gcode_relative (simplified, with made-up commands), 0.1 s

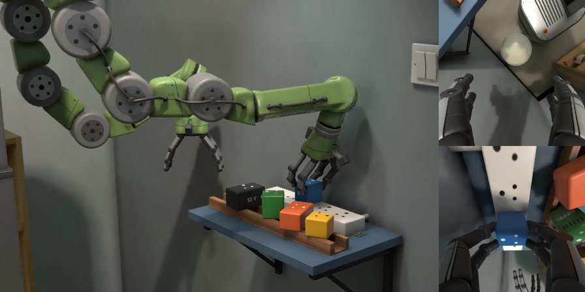R 617 -246 83, -4 38 -92, -99 -11 0, 45, tips 18 -31 146, 18 30 146, -18 31 146, -18 -31 146. L 501 131 62, 0 0 -100, -80 60 0, 126, tips 18 74 147, 18 -74 147, -18 -74 147, -18 74 147. Base. Camera -418 -1612 614, 48 84 -25, 86 -50 -2

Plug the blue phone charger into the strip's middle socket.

T1 G91 G1 X-0.4 Y0.3 Z-2.6 A0.0 B0.0 C0.0 S30.6
T2 G91 G1 X-0.4 Y0.2 Z0.3
